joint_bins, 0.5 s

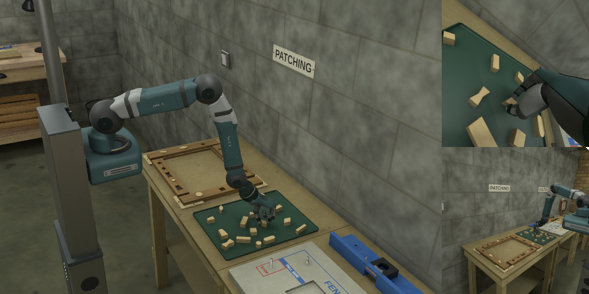R joints 24 68 101 -27 -1, 563 -207 25, 0 -1 -100, 92 -39 0, 6, tips 15 31 124, 15 60 126, 7 44 69. Torso joints 862. Base. Camera -255 -1377 1073, 42 78 -46, 88 -47 0

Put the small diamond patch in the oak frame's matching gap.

132 130 133 116 193 0 128 127 128 128 128 128 128 128 128 128 128 128 128
